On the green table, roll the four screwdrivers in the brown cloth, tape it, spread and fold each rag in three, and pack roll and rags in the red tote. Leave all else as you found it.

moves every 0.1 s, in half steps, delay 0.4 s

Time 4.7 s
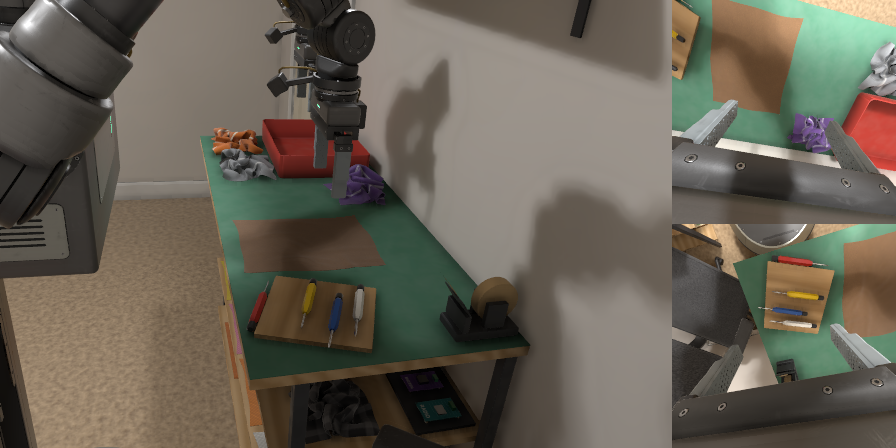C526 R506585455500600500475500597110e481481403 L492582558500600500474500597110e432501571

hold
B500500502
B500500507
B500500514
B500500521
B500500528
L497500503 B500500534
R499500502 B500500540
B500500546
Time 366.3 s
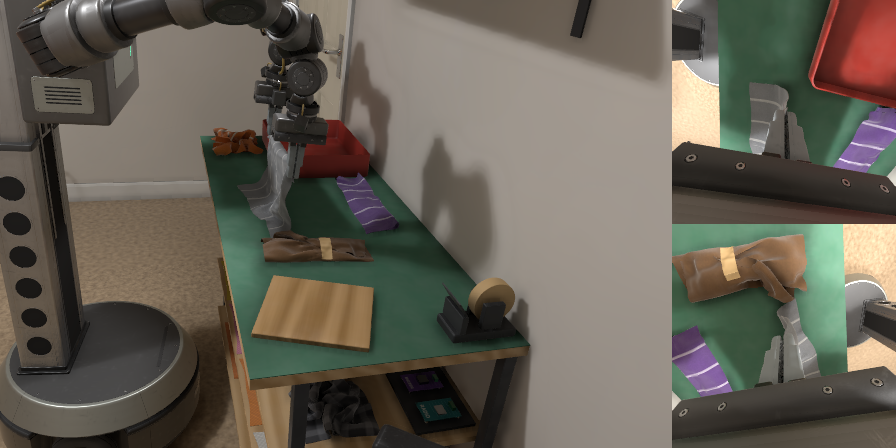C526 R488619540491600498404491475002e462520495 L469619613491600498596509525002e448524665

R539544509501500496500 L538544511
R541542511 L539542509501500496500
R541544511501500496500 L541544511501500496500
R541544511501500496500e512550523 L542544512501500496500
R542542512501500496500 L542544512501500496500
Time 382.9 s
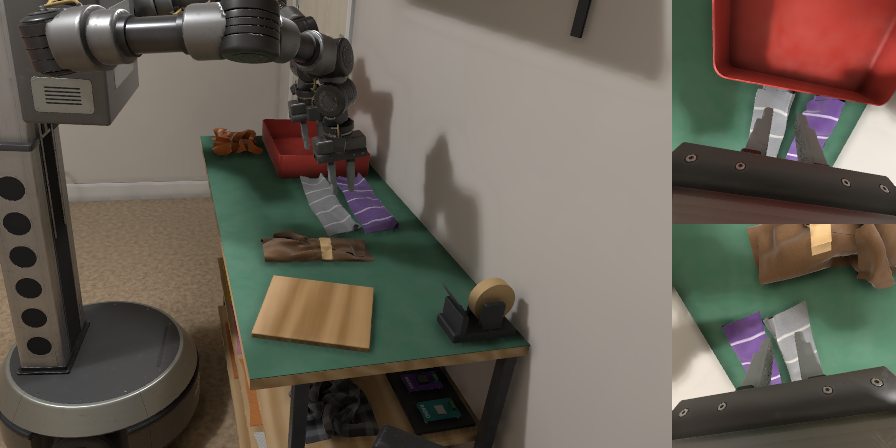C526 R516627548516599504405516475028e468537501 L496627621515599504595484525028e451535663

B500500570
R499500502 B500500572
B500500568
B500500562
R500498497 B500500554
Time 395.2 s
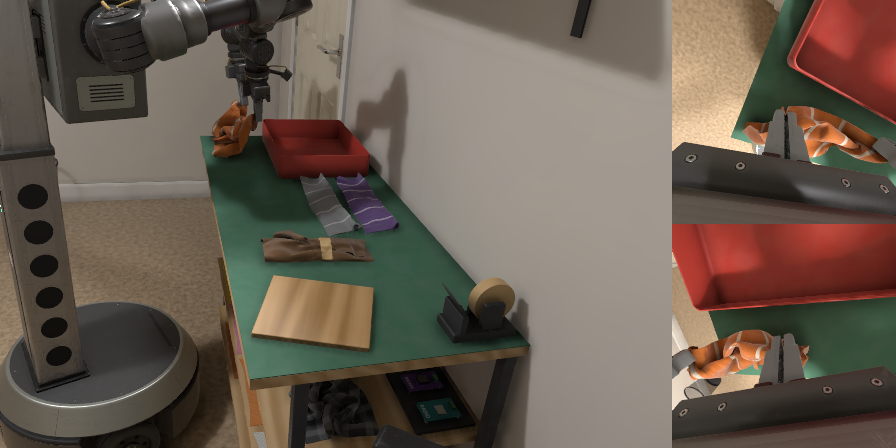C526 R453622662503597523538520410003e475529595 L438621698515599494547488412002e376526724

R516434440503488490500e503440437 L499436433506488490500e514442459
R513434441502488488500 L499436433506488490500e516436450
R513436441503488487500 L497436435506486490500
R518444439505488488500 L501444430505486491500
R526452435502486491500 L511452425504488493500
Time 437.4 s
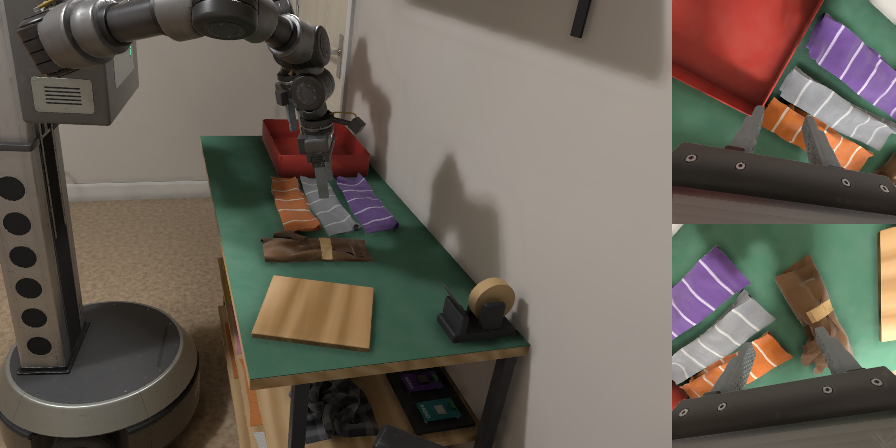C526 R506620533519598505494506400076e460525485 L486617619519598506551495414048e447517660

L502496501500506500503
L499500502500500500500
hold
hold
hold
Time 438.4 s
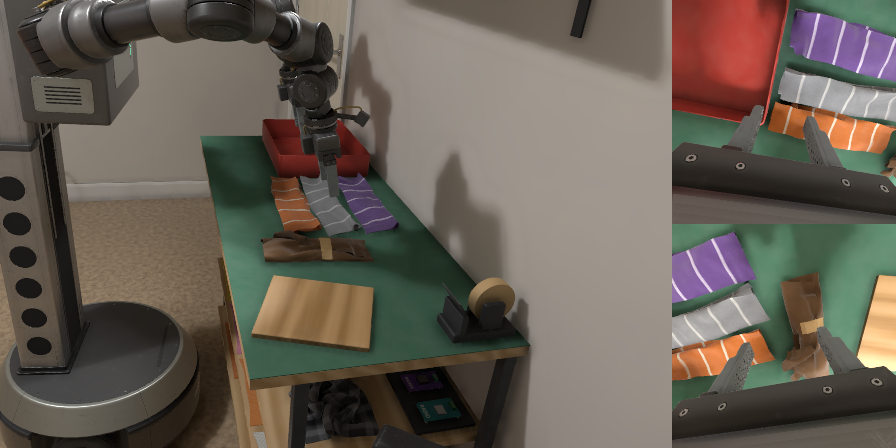C526 R508618531520598506522501402080e459525482 L488615619520598505525500403051e445514660

R479558469494500519500e511548499 L466498537499500504500e485486537
R484554476495500512500 L466498537499500504500
R489552485498500506500 L466498537500500506500
R494550495 L466498537499500507500
R497548497 L466498537
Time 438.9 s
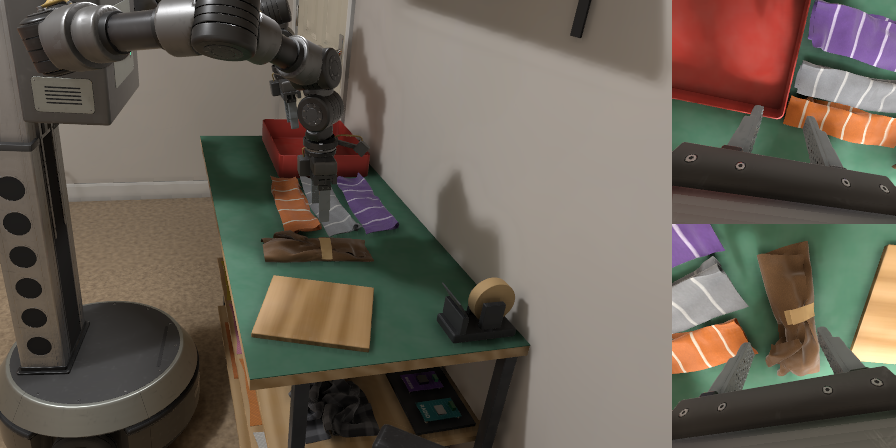C526 R503631523504600502522501402077e461533482 L480614626517598504525500403051e443512667

R498544499 L466498537499500504500
R498536499 L466498537499500504500
R498530499500500500500 L466498537498500506500
R498526499 L465498536498500506500
R500522500 L467498533499500504500e484512547
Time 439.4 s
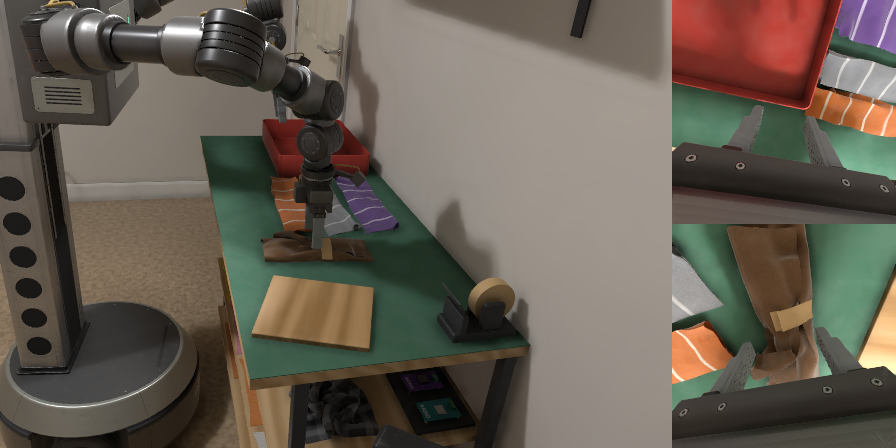C526 R501644520500600500522500402077e463542483 L472614635513599504525500403051e439510678

R500514500 L479500522500500503500e491514532
Le498508512
hold
R500500500
hold
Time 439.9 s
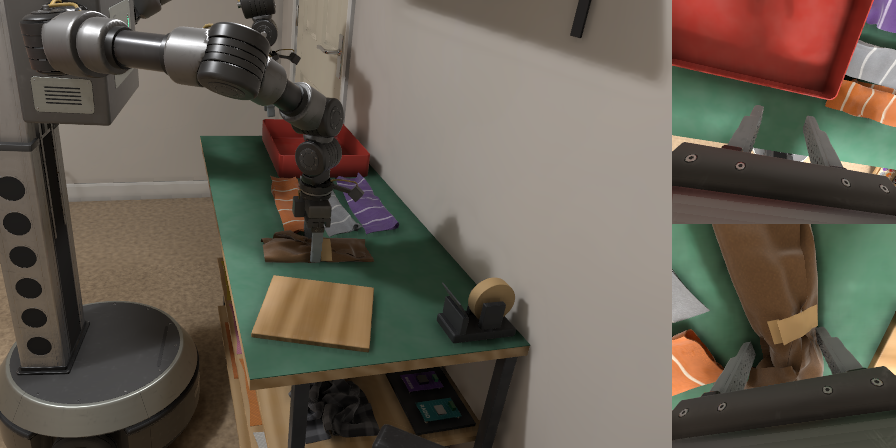C526 R501652520500600500522500402077e464548484 L463613645509600502525500403051e434510690

hold
hold
R500500503
hold
hold
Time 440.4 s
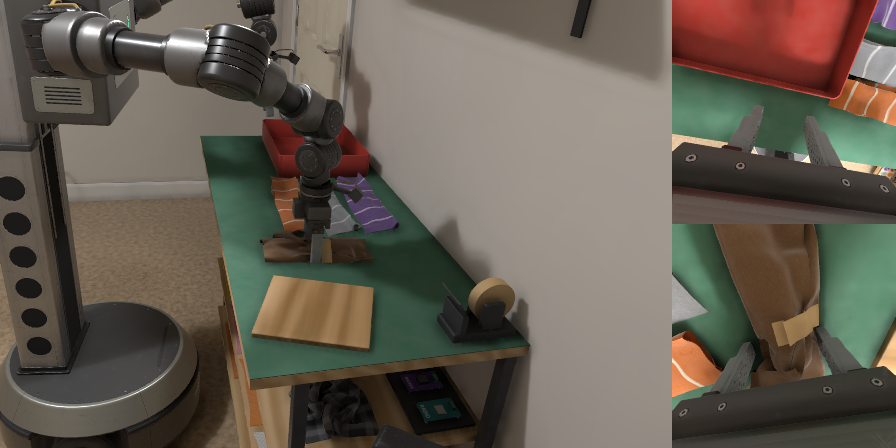C526 R501652520500600500522500402077e464548484 L462613646509600502525500403051e434511691

hold
R500500500500500500497
hold
hold
R500500500500500500497
hold
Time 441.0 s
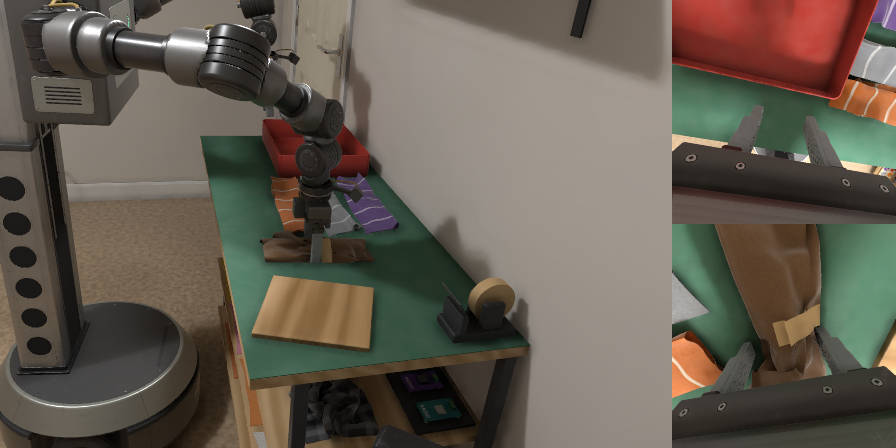C526 R501652520500600500522500402077e464548484 L463613646509600502525500403051e434511691

R500500500500500500497
hold
R498500499500500500497
hold
R500498500500500500497
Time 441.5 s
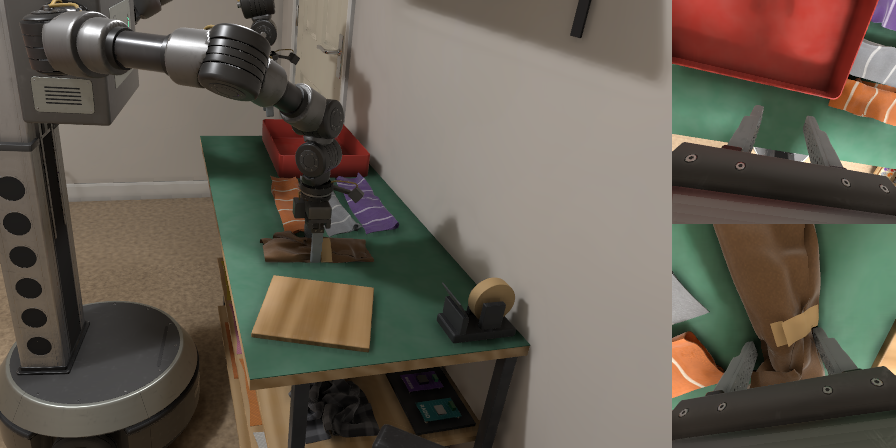C526 R501652520500600500522500402068e464548484 L463613646509600502525500403051e434511691

hold
hold
R500500500500500500497
hold
R498500499500500500497
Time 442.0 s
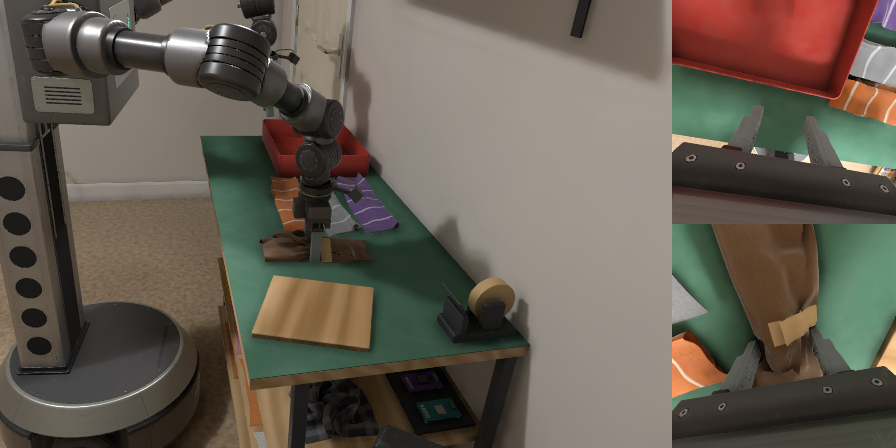C526 R501652520500600500522500402062e464548484 L463613646509600502525500403051e434511691

hold
R500500500500500500497
hold
R499500502500500500497
hold
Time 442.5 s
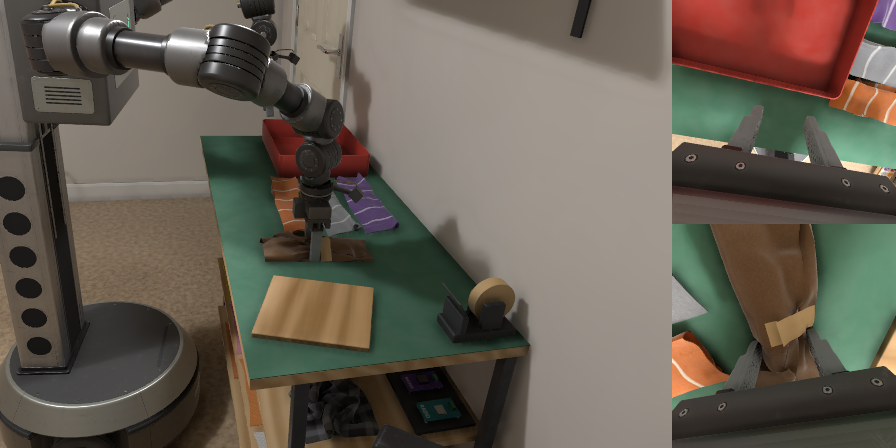C526 R501652520500600500522500402056e464548484 L463613646509600502525500403051e434511691

hold
R500500500500500500497
hold
R500500500500500500497
hold
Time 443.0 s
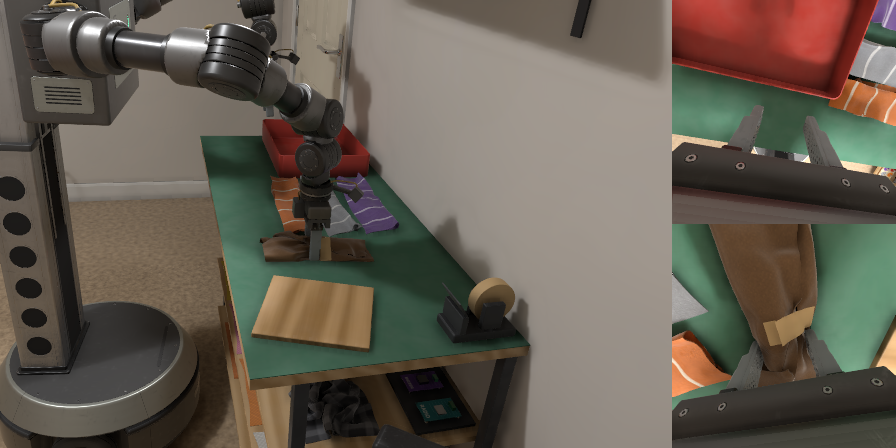C526 R501652520500600500522500402051e464548484 L463613646509600502525500403051e434511691

hold
R501502498502500501497
R500502497
hold
hold
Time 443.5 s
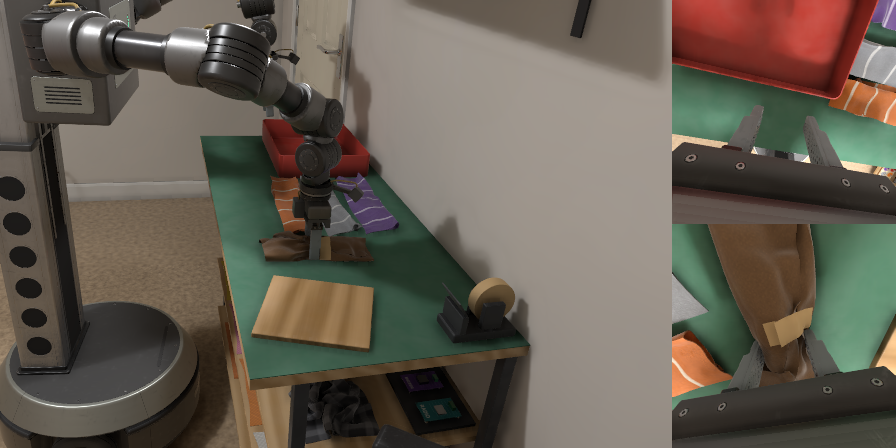C526 R501652520500600500522500402049e464548484 L462613646509600502525500403051e434511691

hold
hold
hold
hold
hold
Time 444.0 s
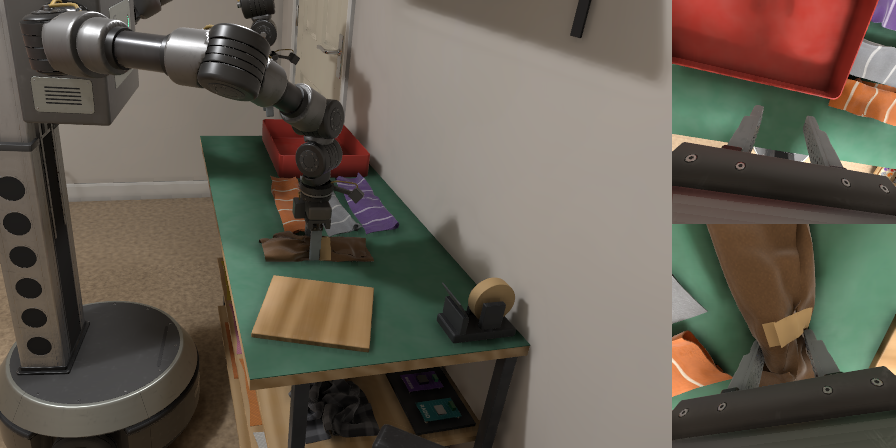C526 R501652519500600500522500402049e464548484 L462613646509600502525500403051e434511691

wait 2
R500490500
R500478500
R500472500500500500497
R498472499500500500497
R500472500
R500474500500500500497
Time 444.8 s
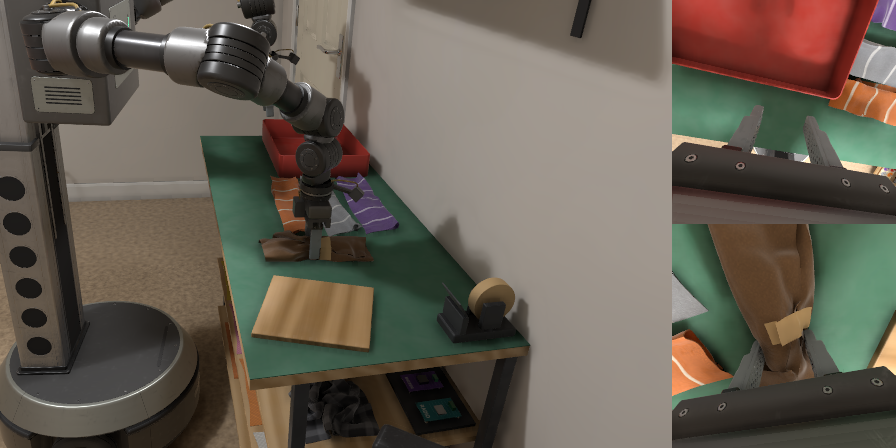C526 R501651519500600500522500402046e464548484 L463613646509600502525500403051e434511691

R500484500
R500494500500500500497
hold
R500500500500500500497
hold
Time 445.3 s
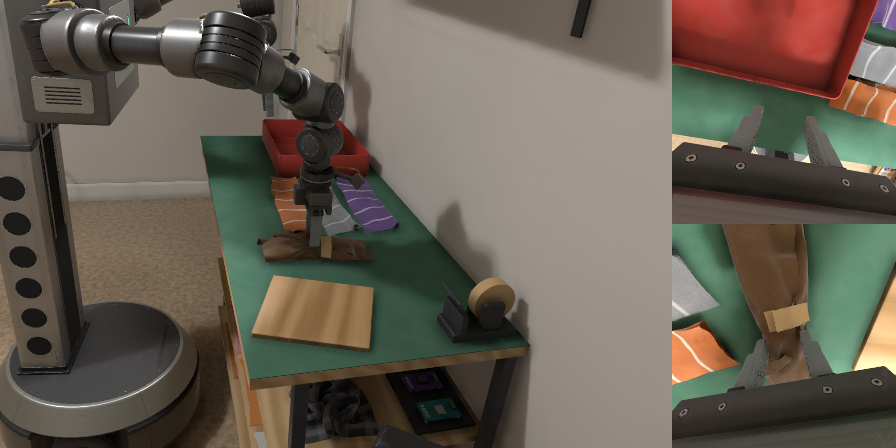C526 R501644519500600500522500402040e463543482 L463613646509600502525500403051e434511691

R500500500500500500496
hold
hold
hold
R498498499500500500517
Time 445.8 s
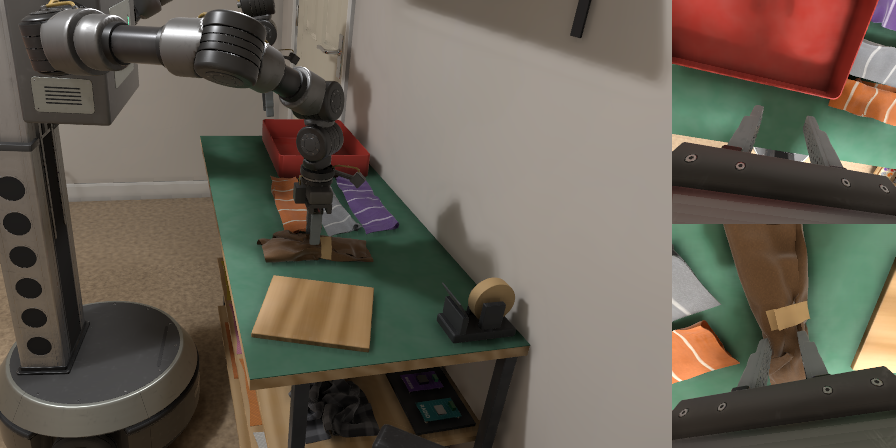C526 R501644519500600500522500402034e463543482 L463613646509600502525500403051e434511691

R500496497500500500528
R501496496
R500498494500500500530
R500498494
hold
R500510497498500499500
R498524499
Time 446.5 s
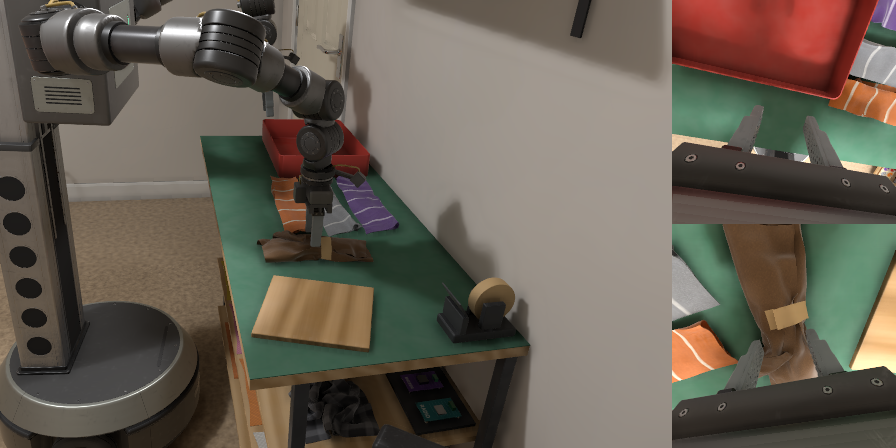C526 R501643519500600500522500402054e463543482 L463613646509600502525500403051e434511691

R500532500
R500530500
R500530500
R500526500
R500518500
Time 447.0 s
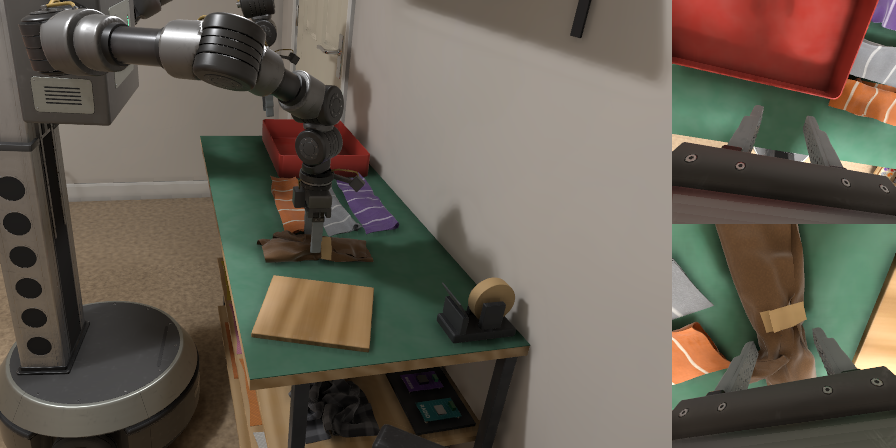C526 R501646518500600500522500402070e463544481 L462613646509600502525500403051e434511691

hold
hold
R497498500500500500494
hold
R500500500
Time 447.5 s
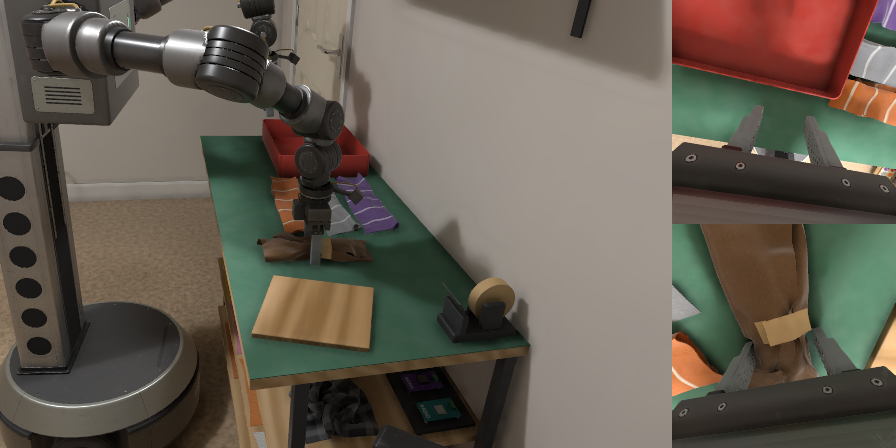C526 R501653518500600500522500402070e464549483 L463613646509600502525500403051e434511691

hold
hold
R500500500500500500493
hold
hold
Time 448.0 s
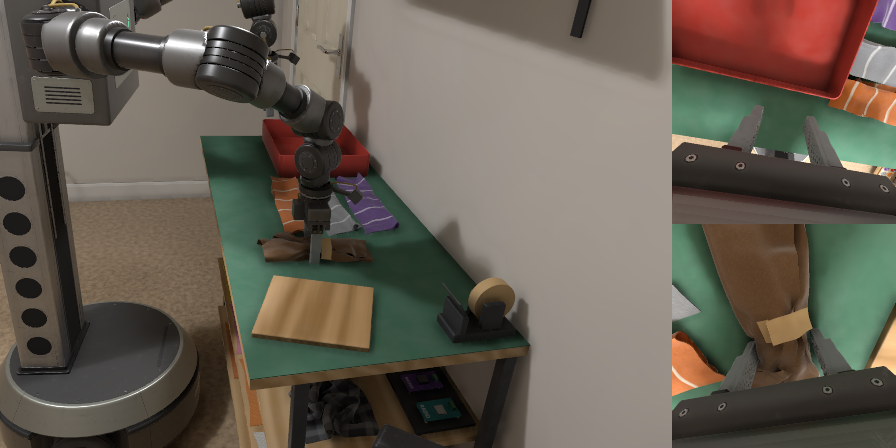C526 R501653518500600500522500402064e464549483 L463613646509600502525500403051e434511691

hold
R500500500500500500490
R500500500500500500490
hold
R500500500500500500493
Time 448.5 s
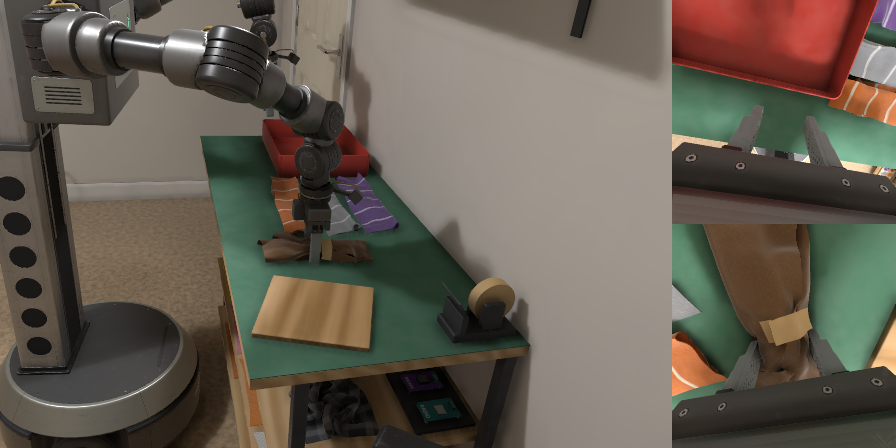C526 R501653518500600500522500402057e464549483 L463613646509600502525500403051e434511691

hold
hold
hold
R498500499500500500494
hold
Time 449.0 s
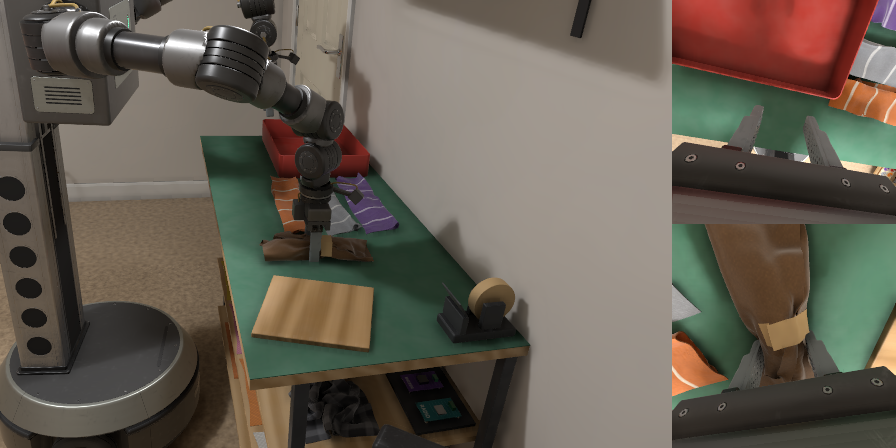C526 R501653518500600500522500402048e464549483 L463613646509600502525500403051e434511691

hold
hold
R500500500500500500492
hold
hold
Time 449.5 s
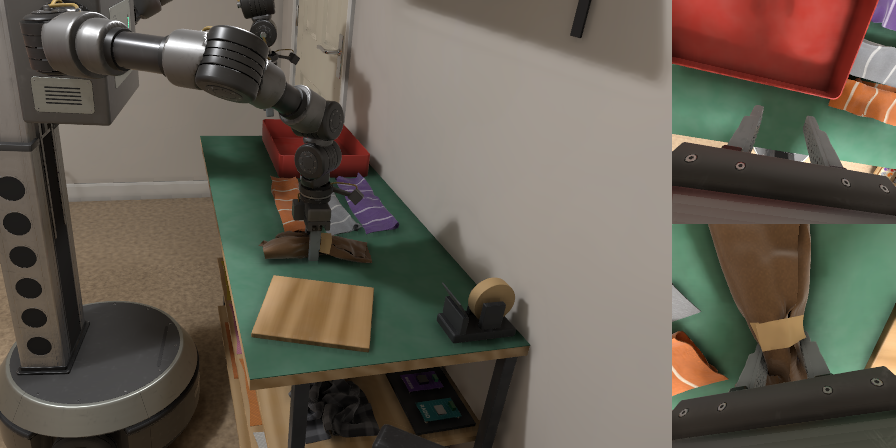C526 R501653518500600500522500402037e464549482 L463613646509600502525500403051e434511691

hold
hold
hold
hold
hold
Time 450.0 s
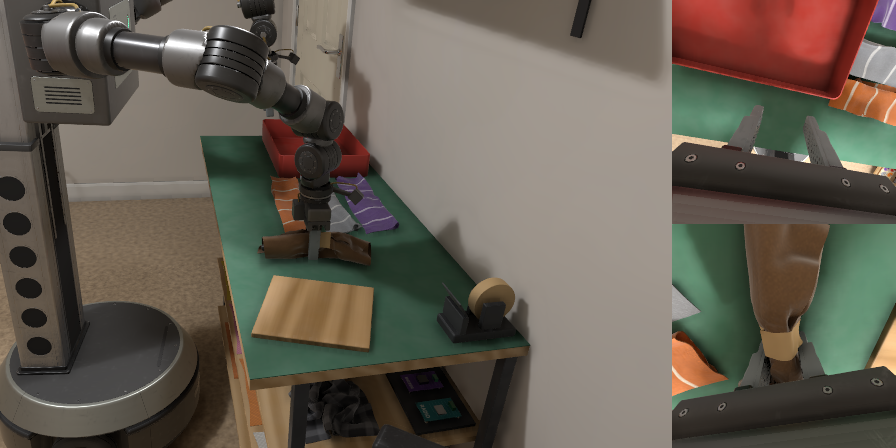C526 R501653518500600500522500402030e464549482 L463613646509600502525500403051e434511691

hold
hold
hold
R500500500500500500495
hold
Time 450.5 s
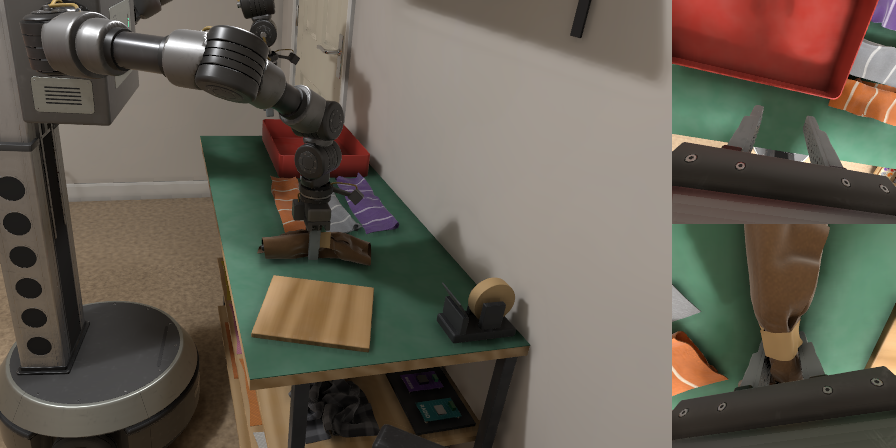C526 R501653518500600500522500402030e464549482 L463613646509600502525500403051e434511691

hold
R500500500500500500496
hold
hold
hold
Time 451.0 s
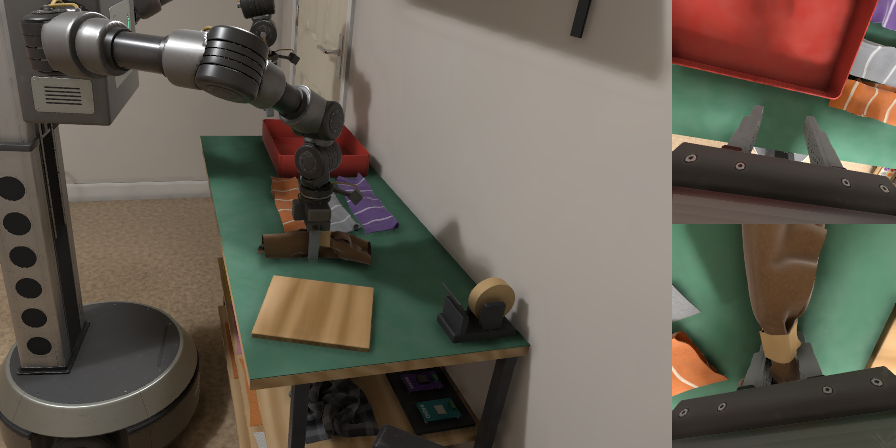C526 R501653518500600500522500402026e464549482 L463613646509600502525500403051e434511691

hold
R500500500500500500496
R500500500500500500509
R500502500
hold
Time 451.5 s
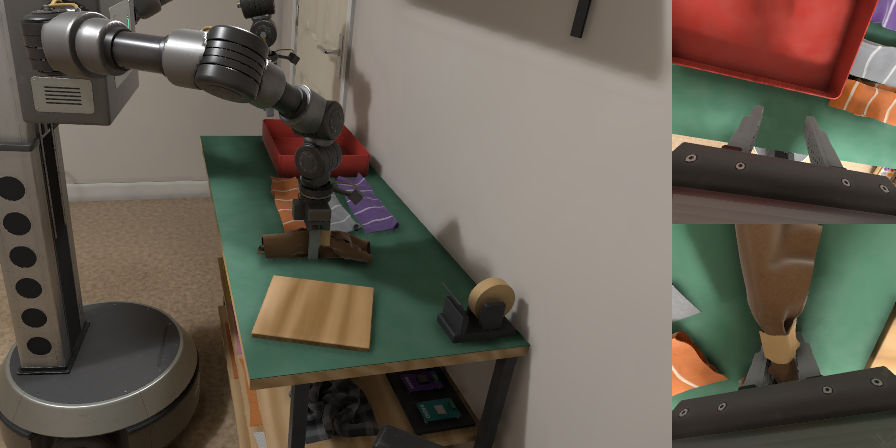C526 R501653518500600500522500402025e464549482 L462613646509600502525500403051e434511691

hold
hold
hold
R500500500
hold
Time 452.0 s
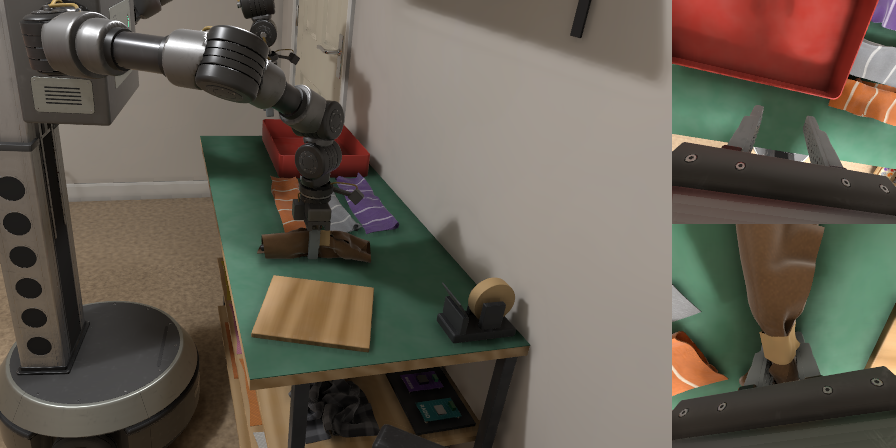C526 R501653518500600500522500402024e464549483 L463613646509600502525500403051e434511691

hold
hold
R500500500500500500495
hold
hold
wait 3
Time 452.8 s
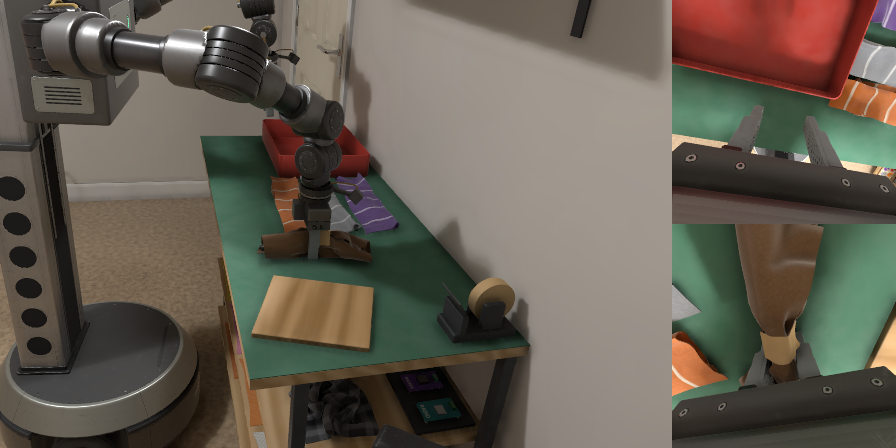C526 R501652518500600500522500402024e464549483 L463613646509600502525500403051e434511691

R500502500500500500495
hold
hold
hold
R500500500
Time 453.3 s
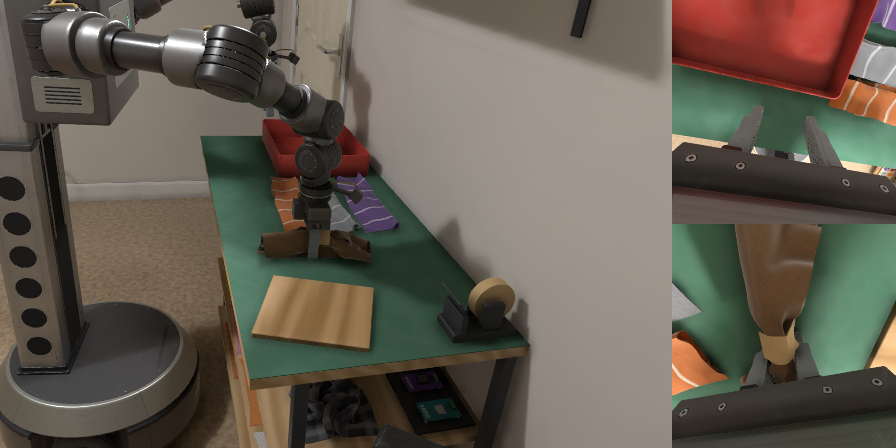C526 R501652518500600500522500402022e464549483 L462613646509600502525500403051e434511691

R500496500
R500492500
R500490500500500500505
R500486500
R500484500500500500505
R500482500500500500505
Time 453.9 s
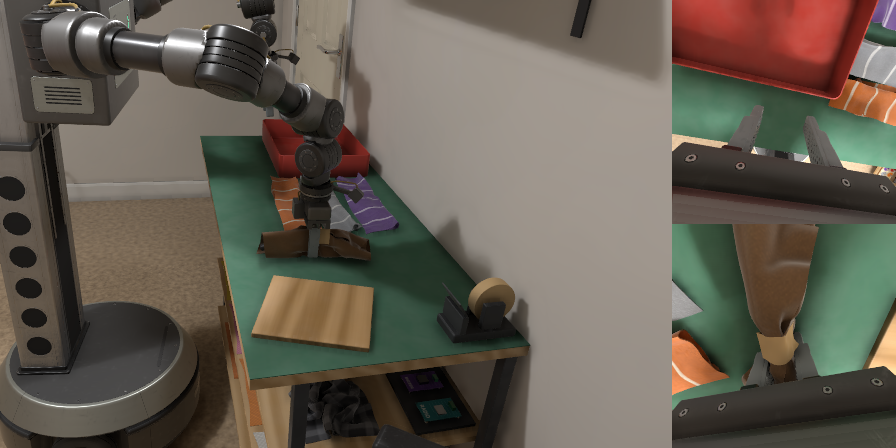C526 R501652518500600500522500402021e464548482 L462613646509600502525500403051e434511691

R500478500
R500478500
R500478500
hold
R500494500
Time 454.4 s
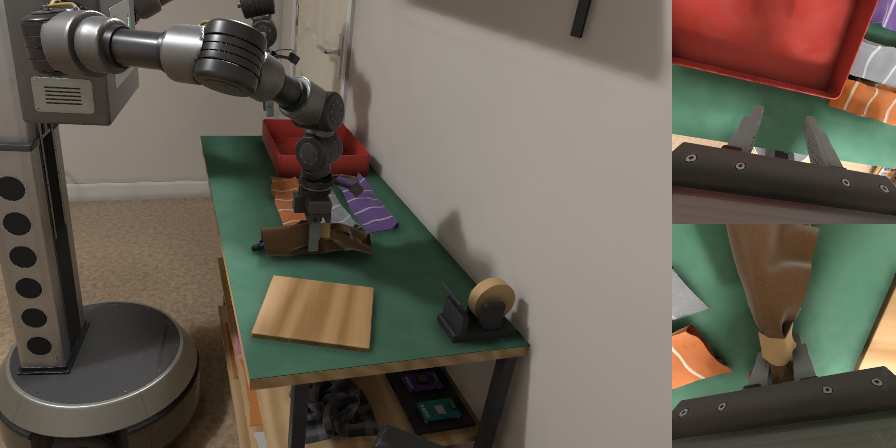C526 R501648518500600500522500402018e463546482 L463613646509600502525500403051e434511691

hold
hold
hold
hold
hold
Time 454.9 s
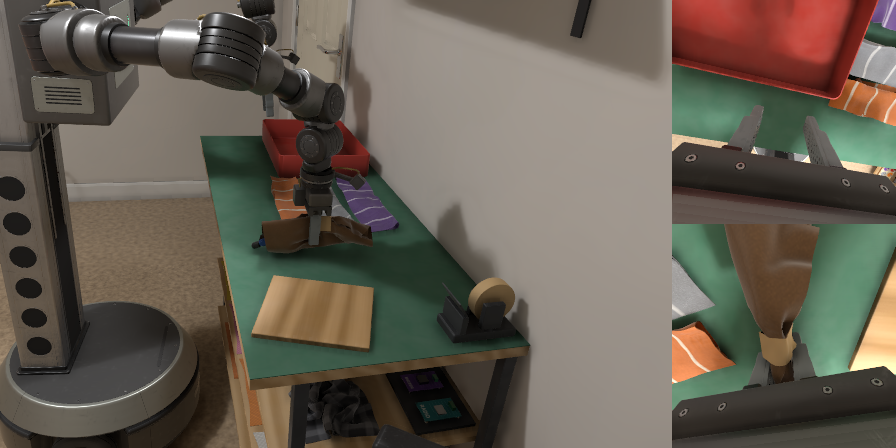C526 R501644518500600500522500402018e463544481 L463613646509600502525500403051e434511691

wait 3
R500478503500502500500
R500458503
R500446503500504500500
R500450506500504500500
R504454511500510500500
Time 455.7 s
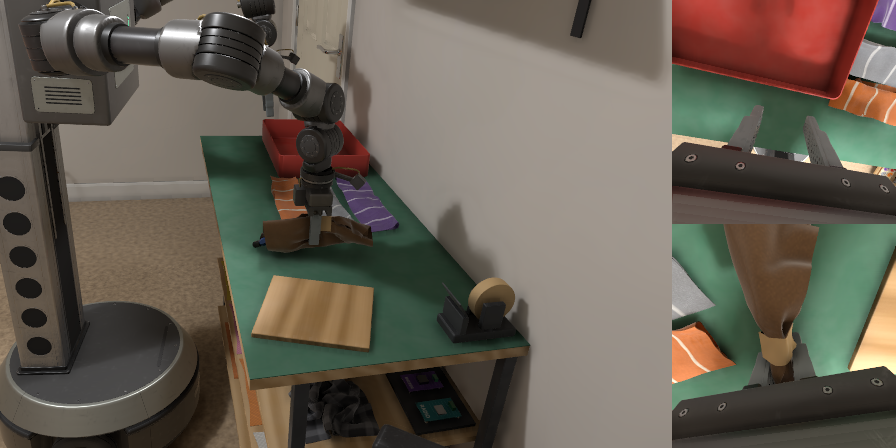C526 R501644518500600500522500402018e463544481 L463613646509600502525500403051e434511691

R506462518500516500500
R508470525499522502500
R513476532500528500500
R514480536500532500500
R514480536500534500500
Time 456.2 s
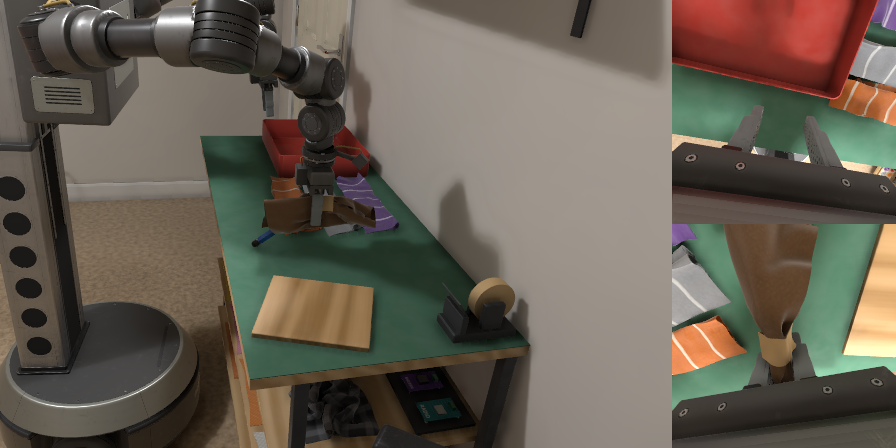C526 R501634519500600500518500402018e461537480 L462613646509600502525500403051e434511691

R513480534500532500500
R513480534500532500500e510490532
R512482536500532500500e510490535
R512480536500532500500e510494535
R512482536500532500500e507488535
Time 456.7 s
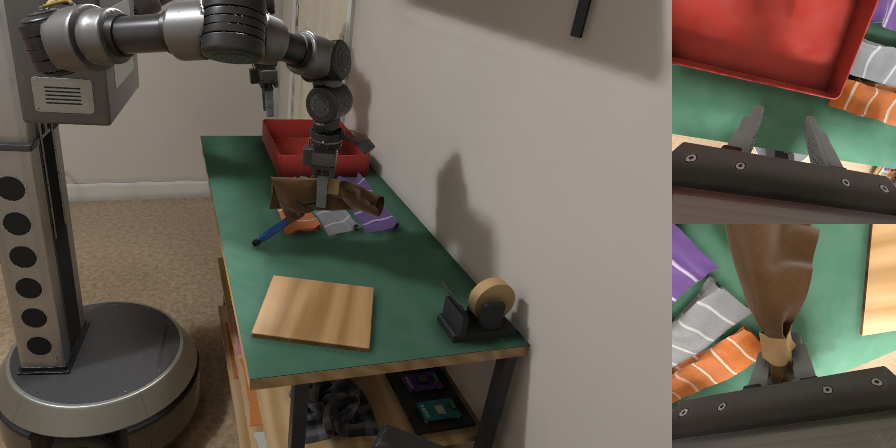C526 R504626527500600500491500400018e464535487 L463613646509600502525500403051e434511691

R513486537500532500500e508486541
R515490539500532500500e508490543
R516494540500532500500
R516496540500532500500
R515498541500532500500
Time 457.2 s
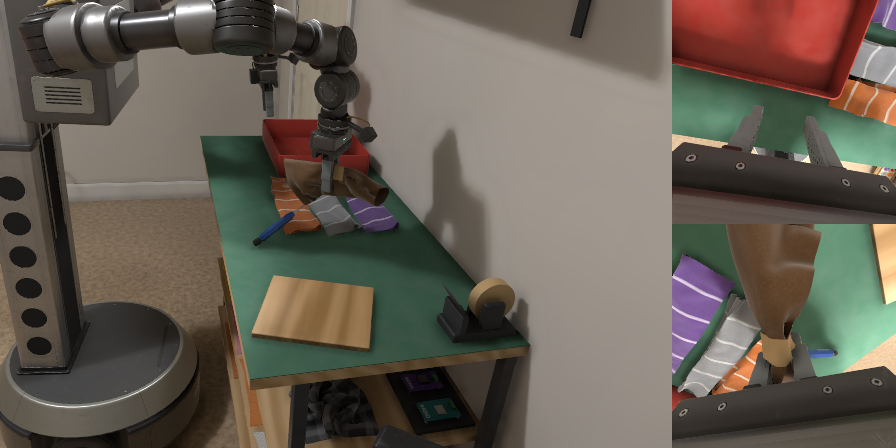C526 R508621537500600500462500408018e466533496 L463614646509600502525500403051e434511691

R515498541500532500500e507502545
R515498541500532500500e504494548
R515498541498534499500e502498547
R515496541500532497500
R516498540500532500500
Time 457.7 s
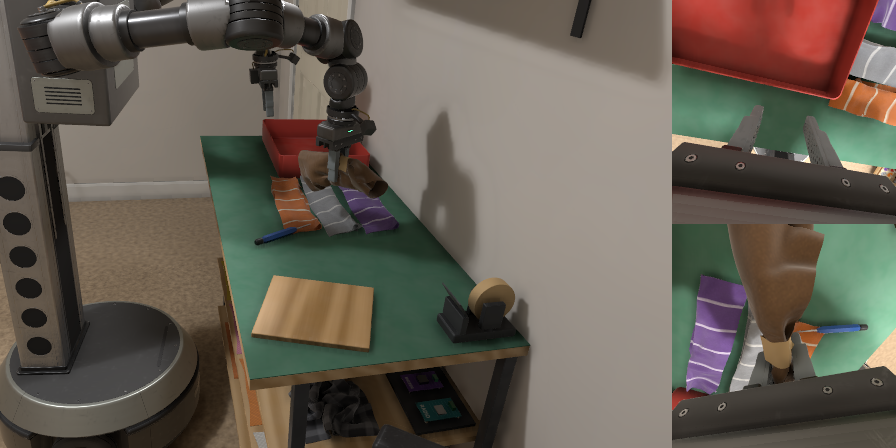C526 R512620547500600500436500423018e469533508 L463613646509600502525500403051e434511691

R516498540500532500500
R515498541500532500500e499506554
R515496541501532498500e497500553
R513496540500532500500e496508554
R512498539500532500500e496516554
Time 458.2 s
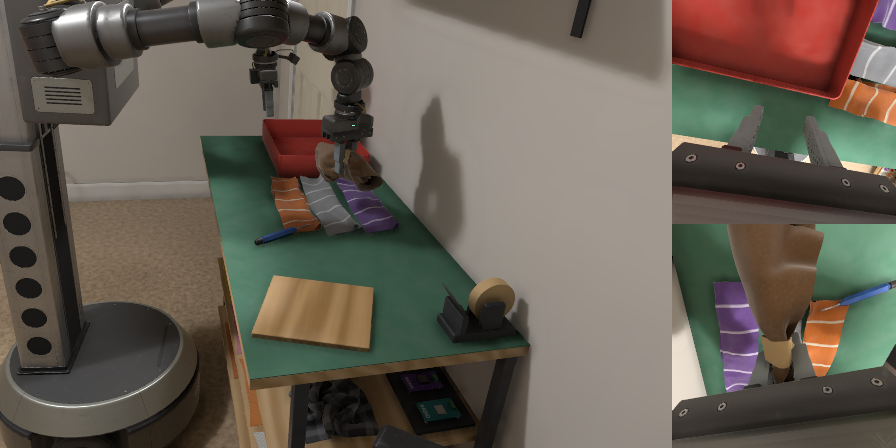C526 R516619558500600500416500446018e470534521 L463613646509600502525500403051e434511691

R512500536500532500500e495518553
R512500536500532500500e492518556
R512500536500534500500e487516565
R512500536498534499500e485514564
R512500536498532499500e483520567
